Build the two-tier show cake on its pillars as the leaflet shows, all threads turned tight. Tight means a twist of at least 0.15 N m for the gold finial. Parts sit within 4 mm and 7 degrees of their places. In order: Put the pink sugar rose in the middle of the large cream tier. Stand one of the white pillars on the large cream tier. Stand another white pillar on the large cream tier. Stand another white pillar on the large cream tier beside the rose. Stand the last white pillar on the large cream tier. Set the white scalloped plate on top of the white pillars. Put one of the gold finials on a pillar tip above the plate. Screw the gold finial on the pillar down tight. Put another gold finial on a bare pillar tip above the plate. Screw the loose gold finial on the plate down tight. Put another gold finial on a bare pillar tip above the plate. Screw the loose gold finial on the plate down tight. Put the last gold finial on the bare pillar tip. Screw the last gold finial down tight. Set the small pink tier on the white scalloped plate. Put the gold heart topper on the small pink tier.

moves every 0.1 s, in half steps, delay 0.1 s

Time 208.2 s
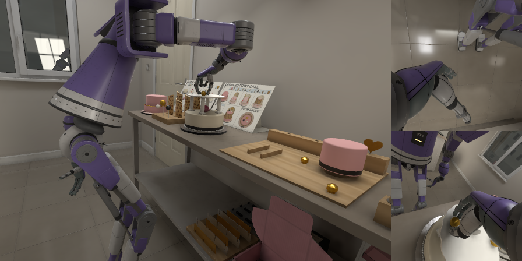C514 R512515524499600500404499528030t515524624i523569625m506569626r490540566e538462447 L351635482478540411476409466096t515512623i521394624m504394625r487393622e355522505

hold
Rt500502501i500498500m500497500
Rt500504501i500495500m500495500
Rm501494500
Rt500506500i500495500m501495500
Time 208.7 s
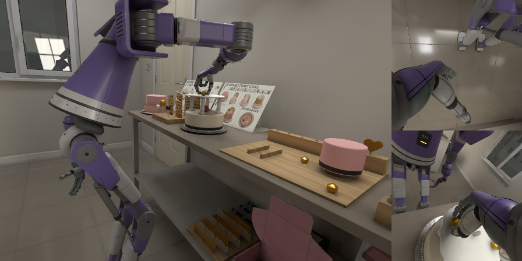C514 R512515524500600500403500526026t515526625i523567625m506567626r490540566e538461448 L351635482478540411476409465096t515512623i521394624m504394625r487393622e355522505

Rt501511497i500496499m500495498r500500499
Rt503524491i499490496m499489495r500500497
R500500500500508500500t504531487i498486495m499486493e501492491
R500500500501548498500t503526489i498487495m499487494r500500497e507482455
R501500498501588498500t501518494i498490497m500490496r500500497
